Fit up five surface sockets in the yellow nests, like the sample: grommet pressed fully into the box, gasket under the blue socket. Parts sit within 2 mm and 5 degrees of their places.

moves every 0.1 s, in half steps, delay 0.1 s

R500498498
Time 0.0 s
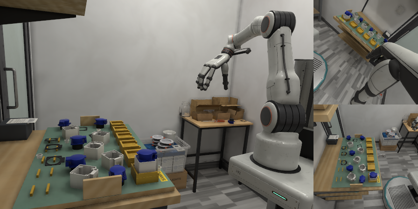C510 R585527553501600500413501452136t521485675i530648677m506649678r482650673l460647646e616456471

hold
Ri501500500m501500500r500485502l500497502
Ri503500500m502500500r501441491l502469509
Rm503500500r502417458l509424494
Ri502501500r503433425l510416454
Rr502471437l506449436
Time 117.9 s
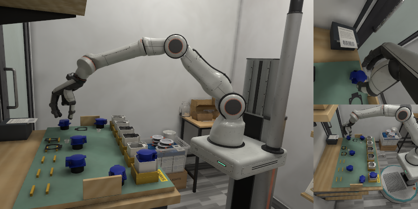C510 R388569516499600501406499534053t521529677i533603678m509604678r486557594l470555585e522480499

R504528500t500506500i500496500m500495500
R502510500
Rt500505500i500496500m500495500
Rt500504500i500496500m500495500
Rt500500499i500496500m500499500
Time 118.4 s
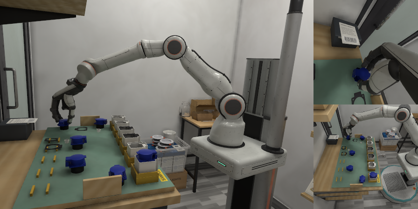C510 R388573516499600501406499534041t521536677i534598678m509597678r486557594l470555585e521481500

Rt500504499i500499500m500499499
R504494500t501513497i499497499m500495498r500501497l500501497
R504482500t502521495i499493498m500491497r500500496l501501496
R504470498t502522495i499490498m499489497r500500496
R506468496500500498500r500500496l501501496
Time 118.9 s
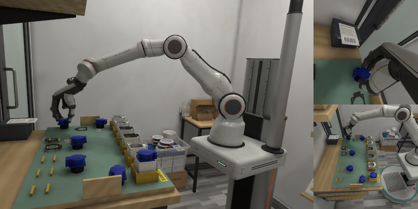C510 R389570516499600501406499534037t522538676i534598678m509597678r486557590l470556581e522480499

R516474490500498496500t501520495r500500496
R547472469502488492500r500501496l501501497
R580470448504476488500r500501496l500501497
R596470435505460482500
R598480433507446474500i499489497r499501496l500501497
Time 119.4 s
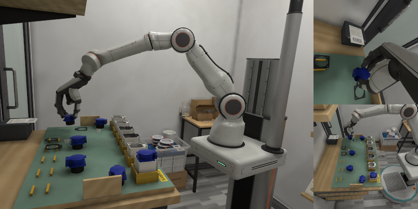C510 R404563506508600505402507517037t522539676i534597678m508597678r486558584l470558576e532470497

R592486435505438472500
R588486439501432474500r500501497l500501497
R588484443497430480500
R588482443494428486500r500502498
R592482441490426492500
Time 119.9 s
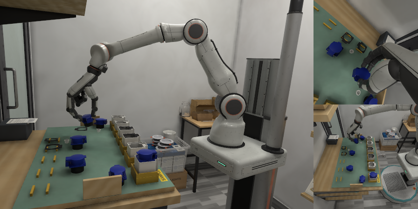C510 R429559491518597519413525457037t522538676i534597678m508597678r486559580l469559572e543463495

R596484441486426498500
R598484443484424502500
R594484447482428509500
R595484449480430515500
R597484449479434523500
